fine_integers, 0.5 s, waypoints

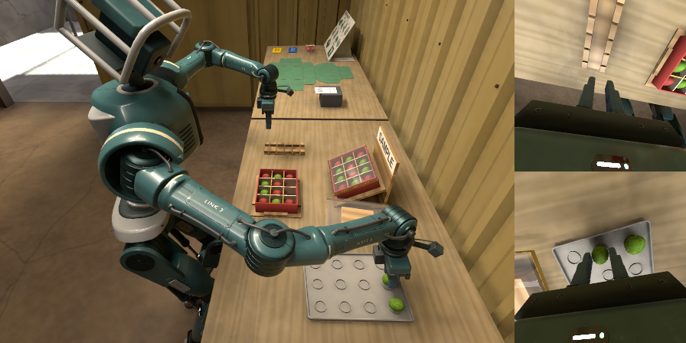R 608 -385 42, 16 -5 -99, -25 -97 1, 32. L 419 297 140, -1 -1 -100, -24 -97 1, 20. Base. Camera 224 -758 746, 10 78 -62, 99 -16 -4
60833,-38536,4223,30789,-3972,2498,3153,41917,29686,13995,31106,-3856,-98,1980,0,0,0

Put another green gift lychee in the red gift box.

58800,-33297,11009,30789,-3987,2532,2958,41922,29703,13988,31105,-3855,-92,1980,-7,18,0
